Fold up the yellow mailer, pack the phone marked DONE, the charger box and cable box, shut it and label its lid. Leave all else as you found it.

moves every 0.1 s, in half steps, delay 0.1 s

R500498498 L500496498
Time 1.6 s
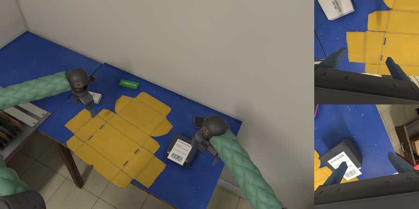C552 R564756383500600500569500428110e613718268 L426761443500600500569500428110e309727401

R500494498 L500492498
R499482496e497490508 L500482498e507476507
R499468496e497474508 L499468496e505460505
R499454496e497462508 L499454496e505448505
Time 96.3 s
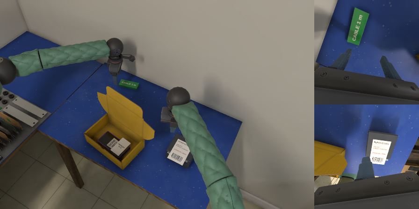C552 R529741403500600500599500486000e562689280 L461764502500600499485499401078e349700442

L555496533
L522498509502504499500
hold
hold
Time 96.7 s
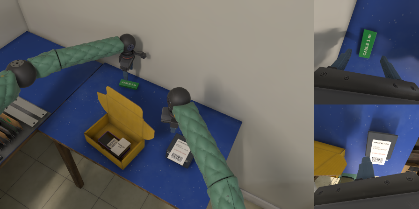C552 R530742403499600500599501486000e562689280 L473764510499600500475499403078e366699439

L498536497
L499574498
L499596498
L500582500
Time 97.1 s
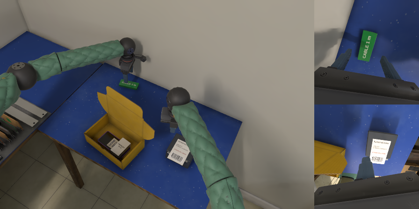C552 R529741403500600500599500486000e562689280 L473772510500600500475500403078e368703438

L496560498
L496530498502502499466e544520485
L496508498
L498500497
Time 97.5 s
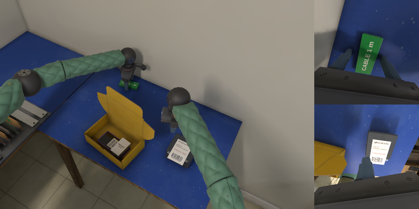C552 R530742403500600500599500486000e562688280 L473786510500600500475500403078e370710437

hold
hold
L499498498500500500497
hold
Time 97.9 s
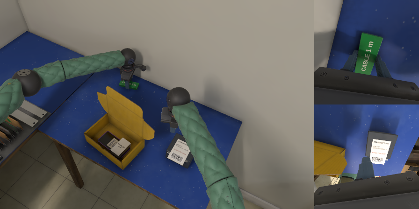C552 R530741403500600500599500486000e562688280 L473787510500600500474500403045e370710437

hold
L497454500
L496412498
L495390496
L487404490500498500500e505462504
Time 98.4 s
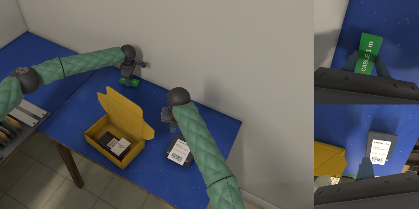C552 R530742403499600500599501486000e562688280 L473778510500600500474500403045e368706438

L469428473500490500500e478472511
L446458456498484501500e445492514
L429484443498480501500e421508512
L420494435499476498500e408512512
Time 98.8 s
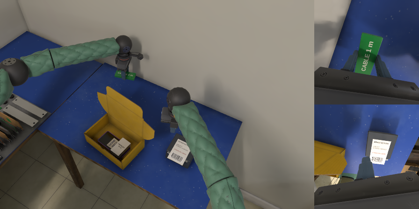C552 R530741403499600500599501486000e562688280 L467763505500600501480501402045e356698441

L418500432499476498500
L417500430498474501500
L420498430498476501500
L418498429497476500500e419508496
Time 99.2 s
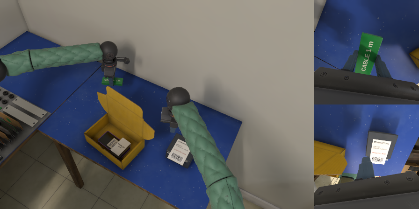C552 R529741403500600500599500486000e562689280 L451762491500600501498501400045e332699444

L417500427497476500500e420506493
L418500429498474501500e422510489
L418502429498474501500e425512487
L420500428500476500500e426504486
